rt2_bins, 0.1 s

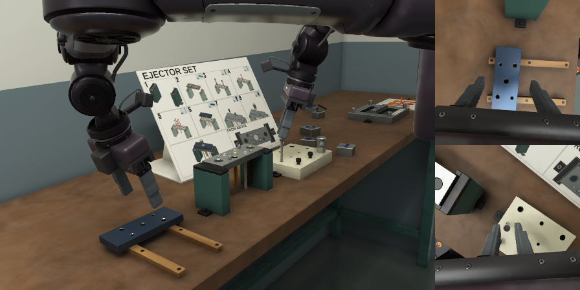R 507 -196 108, 24 18 -95, 62 -79 0, 23. L 536 236 88, -1 -33 -94, -100 3 0, 75. Base. Camera -15 655 375, 63 -72 -29, -76 -65 -4

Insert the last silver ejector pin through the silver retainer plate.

0 128 128 126 128 128 128 203 128 129 128 128 128 128 81 128 128 128
